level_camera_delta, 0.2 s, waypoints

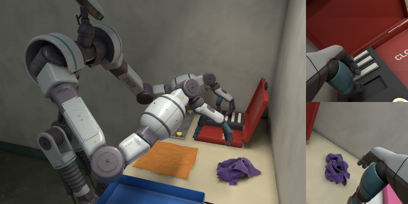R 258 591 1018, 0 100 0, 94 0 -33, 119, tips 21 -14 152, 30 130 154, 6 130 155. L 476 735 1597, 3 100 -2, -94 3 35, 23, tips 22 -36 153, 29 -79 155, 6 -81 155. Base. Camera 802, 0 38 92, 100 0 0

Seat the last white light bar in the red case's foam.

R500501501 L500503500501500501502t500501500i500497501m500499500 B500500500
